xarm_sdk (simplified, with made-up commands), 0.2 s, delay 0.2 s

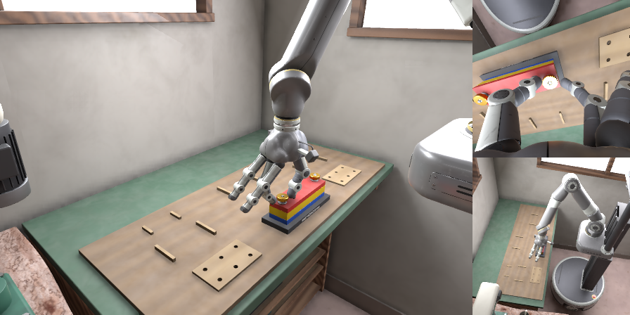R 440 138 104, 0 0 -100, 25 97 0, 36, tips 0 -31 176, 30 125 157, 0 28 178, -30 124 157. Base. Camera -1 708 516, 67 -62 -40, -68 -73 0
arm.set_servo_cartesian([439.7, 137.7, 104.0, -180.0, 0.1, 165.3])
arm.set_gripper_position(199)
arm.move_thumb(0.0, -30.8, 176.4)
arm.move_index(30.3, 124.7, 157.0)
arm.move_middle(0.0, 28.2, 178.4)
arm.move_ring(-30.3, 124.4, 156.8)
base.move(0.0, 0.0, 0.0)

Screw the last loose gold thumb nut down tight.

arm.set_servo_cartesian([438.2, 137.0, 104.0, -179.9, 0.1, 215.0])
arm.move_thumb(0.0, -30.4, 176.3)
arm.move_index(30.3, 124.1, 157.5)
arm.move_middle(0.0, 27.5, 178.4)
arm.move_ring(-30.3, 124.5, 156.8)
